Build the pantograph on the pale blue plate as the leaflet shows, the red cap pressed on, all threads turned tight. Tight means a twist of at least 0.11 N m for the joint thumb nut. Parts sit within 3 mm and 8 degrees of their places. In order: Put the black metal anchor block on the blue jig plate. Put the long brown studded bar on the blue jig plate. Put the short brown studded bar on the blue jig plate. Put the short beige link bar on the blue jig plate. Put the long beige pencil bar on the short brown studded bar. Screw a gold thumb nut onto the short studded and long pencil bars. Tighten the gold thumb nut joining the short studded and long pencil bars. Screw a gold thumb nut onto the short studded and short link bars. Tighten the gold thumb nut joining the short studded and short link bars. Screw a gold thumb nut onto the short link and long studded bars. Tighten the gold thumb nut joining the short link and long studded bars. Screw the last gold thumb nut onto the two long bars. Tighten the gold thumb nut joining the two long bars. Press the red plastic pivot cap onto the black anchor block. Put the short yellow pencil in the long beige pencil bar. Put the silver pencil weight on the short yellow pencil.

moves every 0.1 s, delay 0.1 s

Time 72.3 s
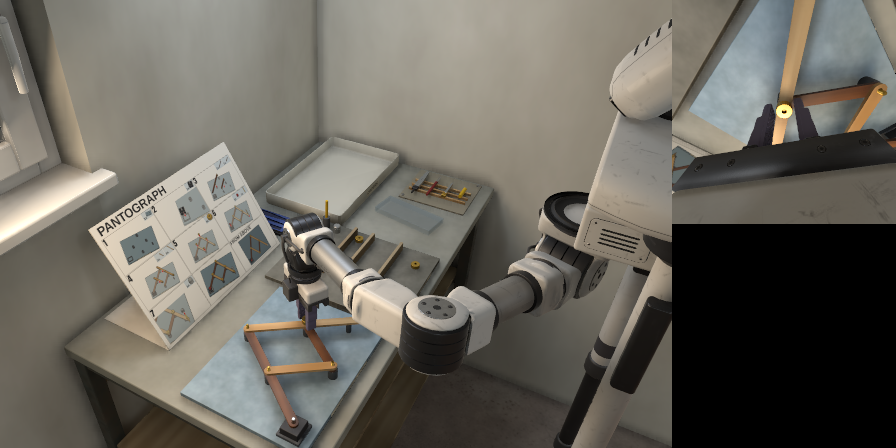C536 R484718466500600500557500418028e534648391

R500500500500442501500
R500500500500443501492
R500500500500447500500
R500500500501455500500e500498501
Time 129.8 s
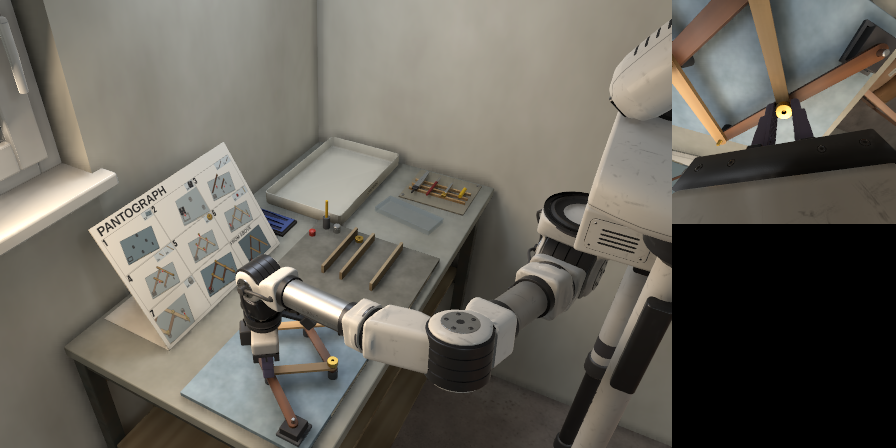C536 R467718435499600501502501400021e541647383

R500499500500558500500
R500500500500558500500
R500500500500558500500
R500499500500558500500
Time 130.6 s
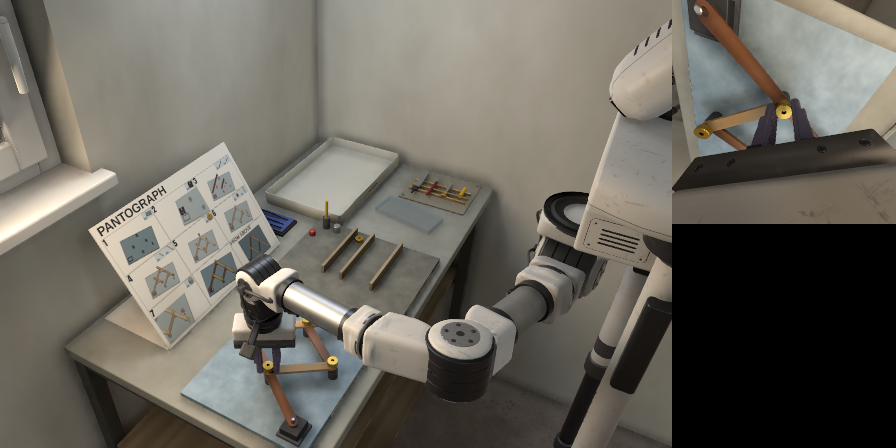C536 R467718435499600501402499518021e541652382

R500499500500558500500
R500500500500558500500
R500500500500558500500
R500500500500558500500
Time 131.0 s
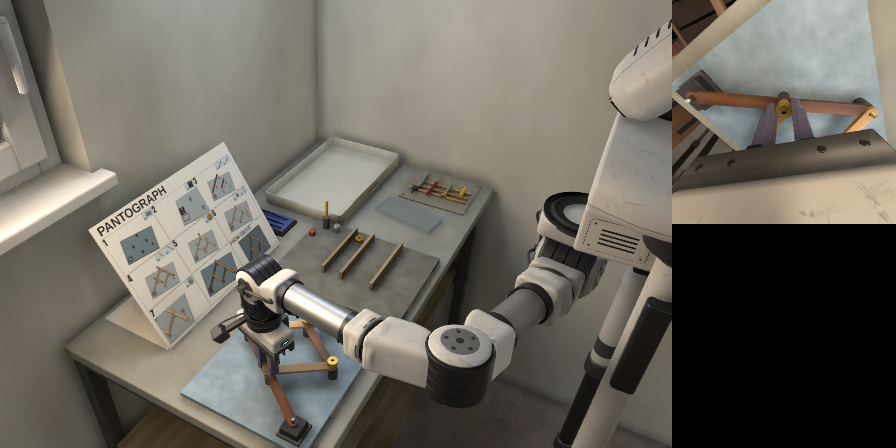C536 R467718435499600500447499585021e542654382

R500499500500557500510
R500499500499553500507
R500499500499542500500
R500500500500508500500
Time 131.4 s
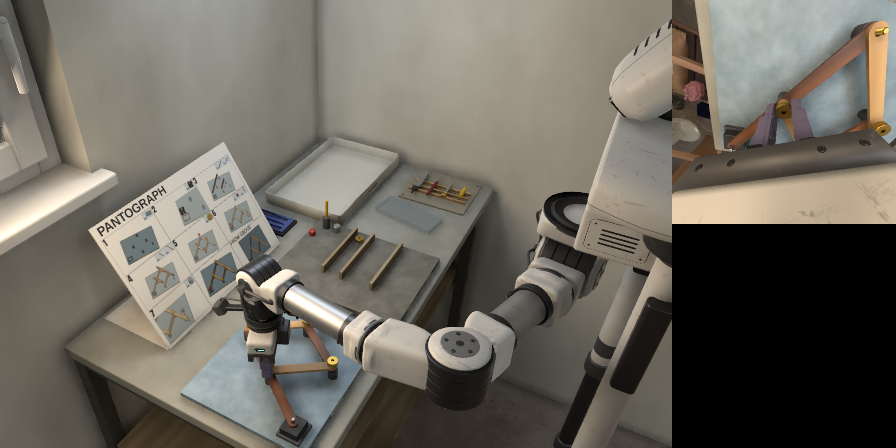C536 R467718435499600500514500599021e541655382

R500500500500472500500
R500500500500450500500
R500500500500444500500
R500500500501442500500
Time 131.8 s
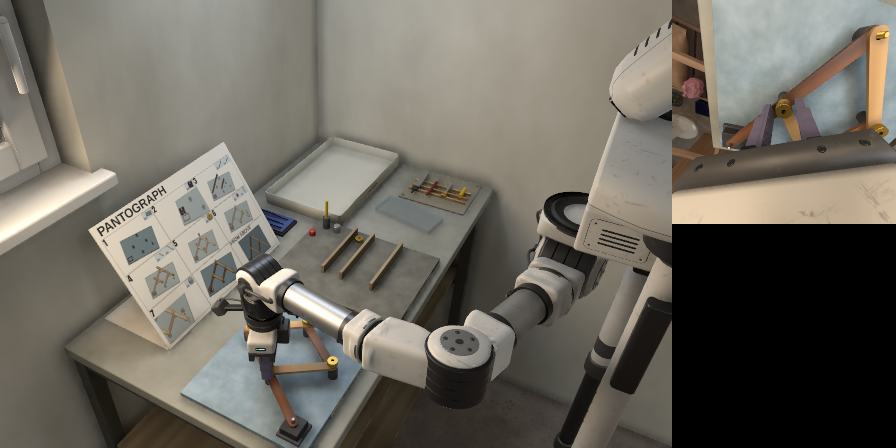C536 R467718435499600500482500598030e541654382

R500500500501442500500
R500500500500442500500e500500500
R500501500500442500500
R500501500500442500500
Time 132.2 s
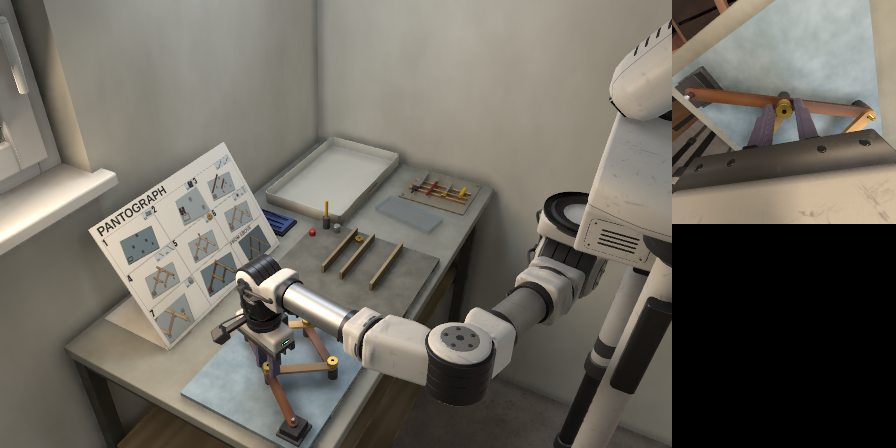C536 R467718435500600500421499561028e541653382

R500500500500442500500
R500499500500442501500
R500500500500442501500
R500500500500442500500
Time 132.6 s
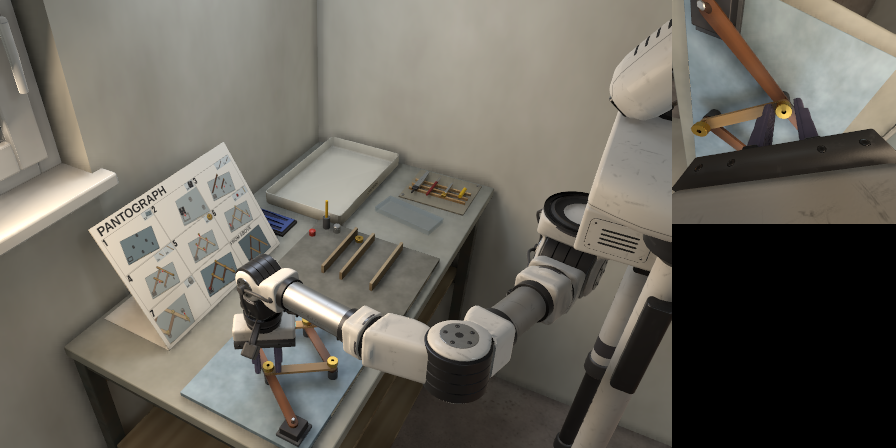C536 R467718435499600500402499483028e541652383

R500500500501442500500
R500500500501442500500
R500500500500442500500
R500500500500442500500
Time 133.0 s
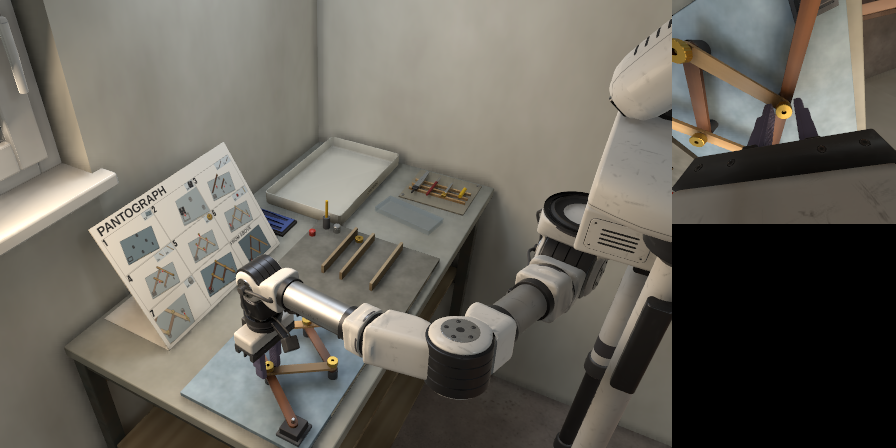C536 R467718435500600501456501410028e541649383

R500500500500442500500
R500500500500442500500
R500500500500442500500e500496501
R500500500500442500500
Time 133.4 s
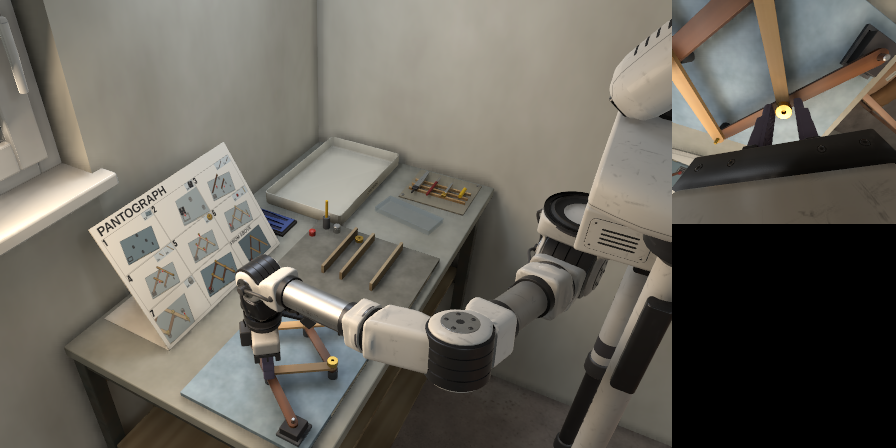C536 R467718435500600501537501407028e541646384

R500500500500442500500
R500499500500442500500
R500500500500442500500
R500500500500442500500
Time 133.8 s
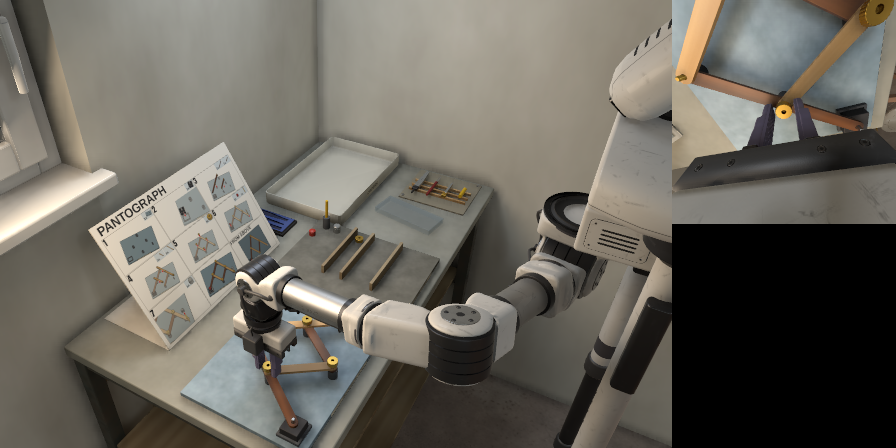C536 R467718435499600501590501456028e541644384

R500500500500443500492e500493502
R500500500500447500500
R500500500500454500500
R500500500500472500500
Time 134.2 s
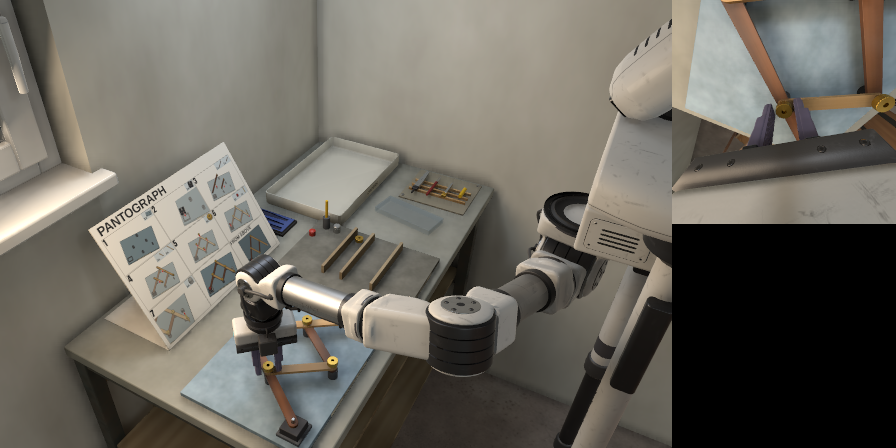C536 R467718435499600501594500534028e541641385

hold
R500500500500498500492
R500500500500500500500
hold
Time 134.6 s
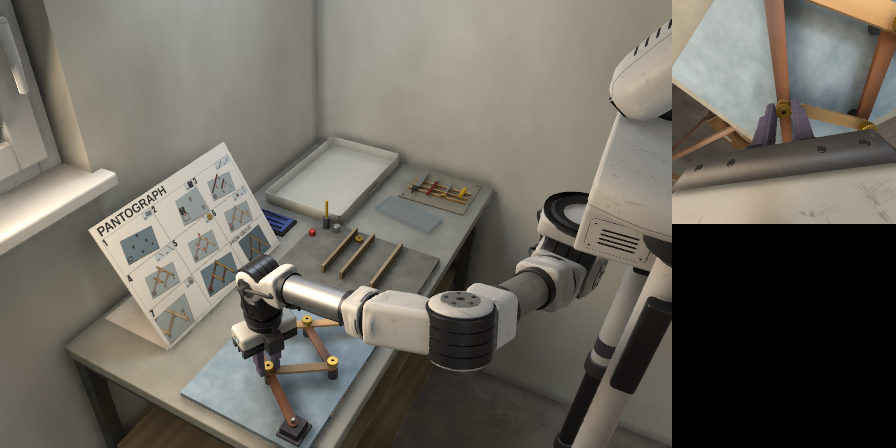C536 R467718435499600500583500556021e541640386

hold
R500500500500523500500
R500500500500546500500
R500500500500556500500
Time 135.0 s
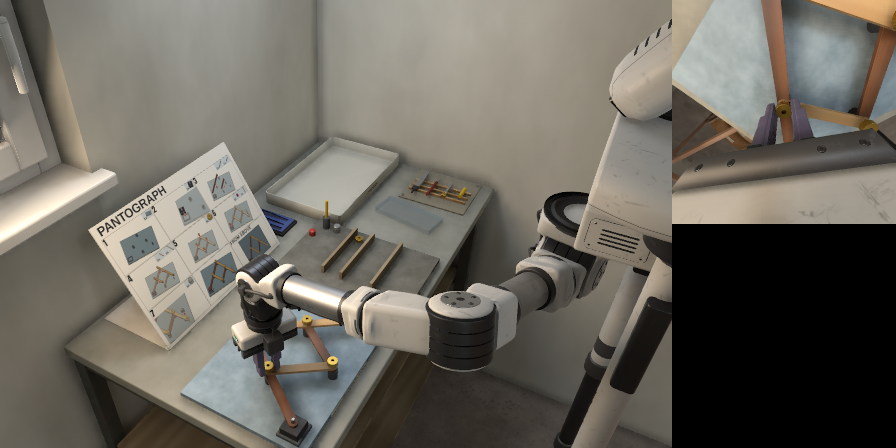C536 R467718435499600500589500547021e541640385

R500500500500557500500
R500500500500558500500
R500500500500558500500e500511497
R500500500500557500500
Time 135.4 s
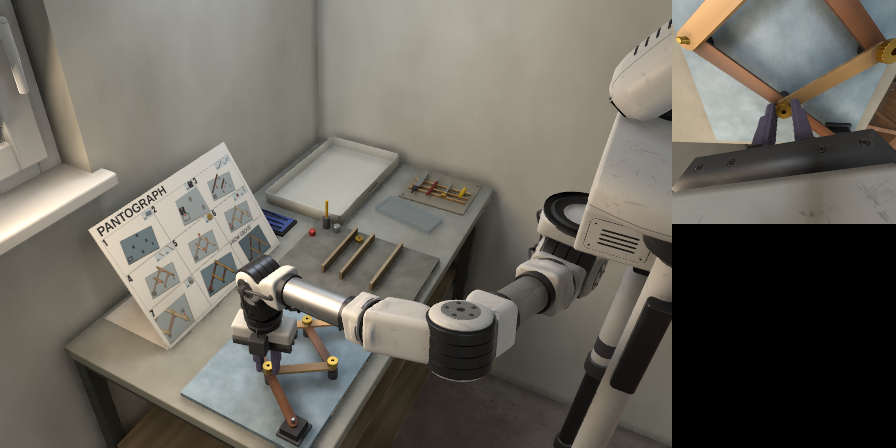C536 R467718435499600501594501467021e541643384

R500500500500557500500
R500500500500557500500
R500500500499557500500
R500500500499557500500
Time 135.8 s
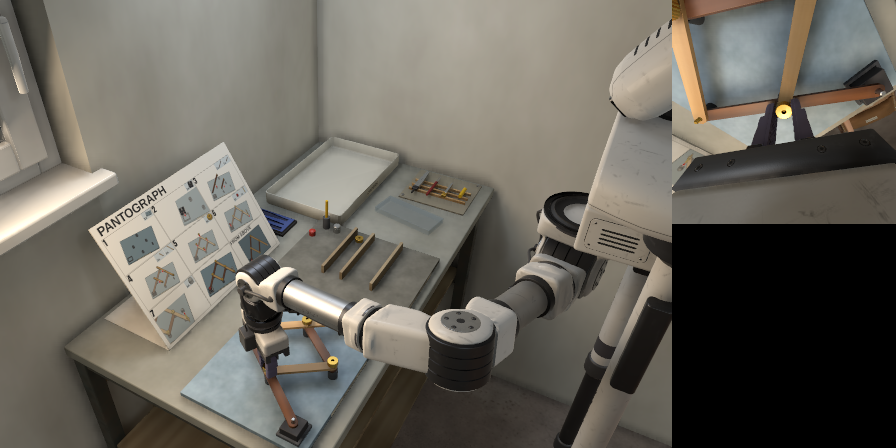C536 R467718435499600501540501408021e541647383

R500500501500558500500
R500500501500558500500
R500500500500557500500
R500500500500557500500
